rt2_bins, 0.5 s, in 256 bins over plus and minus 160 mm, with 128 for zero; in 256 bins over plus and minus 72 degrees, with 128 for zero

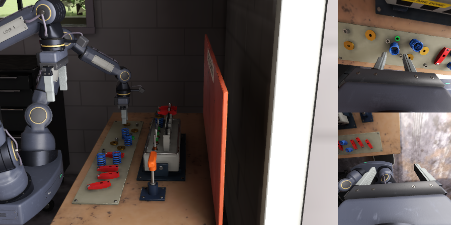R 309 -275 437, 0 0 -100, 0 -100 0, 110. L 387 441 100, 0 0 -100, 4 -100 0, 47. Base. Camera 672 -1368 738, -4 95 -32, 100 4 -1

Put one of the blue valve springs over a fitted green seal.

0 128 128 128 128 128 128 0 127 129 119 128 128 124 147 128 128 128
